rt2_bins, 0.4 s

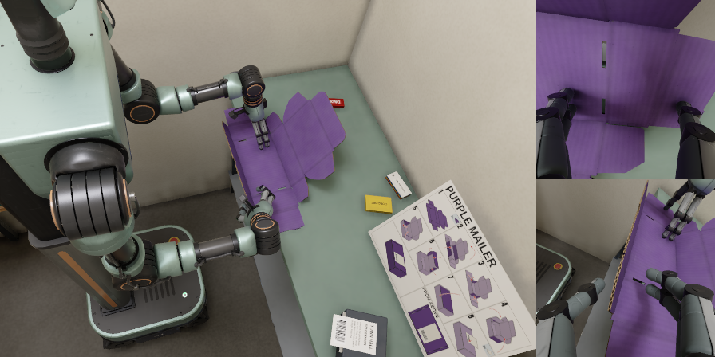R 411 -56 42, 11 76 -64, 84 28 47, 53, tips 0 -36 146, 12 34 146, -12 34 146. L 502 218 17, 13 0 -99, -9 100 -1, 126, tips 0 76 145, 12 -75 146, -12 -74 147. Base. Camera 192 -572 1136, 23 45 -86, 95 -29 10

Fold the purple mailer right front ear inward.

0 146 121 122 131 180 109 147 128 128 128 128 128 128 128 128 128 128 128 128 128 128 128 15 128 128 128 128 129 128 128 128 128 128 128 128
